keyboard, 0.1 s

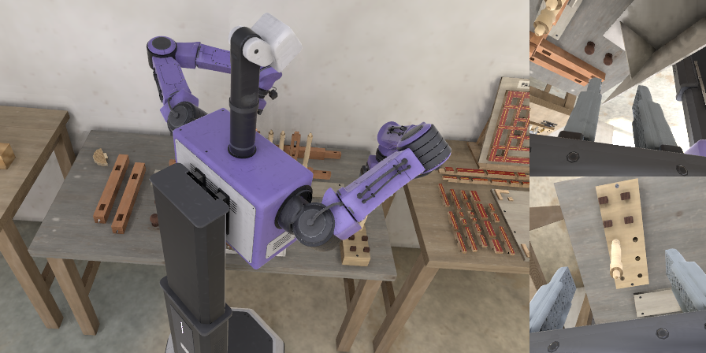R 432 987 985, -3 100 -9, -100 -3 2, 94. L -28 893 1173, -42 88 -22, 47 0 -88, 34. Base. Camera 1276, 5 69 72, 100 -7 0

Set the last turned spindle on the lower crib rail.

R> d1 r2 w3 i1
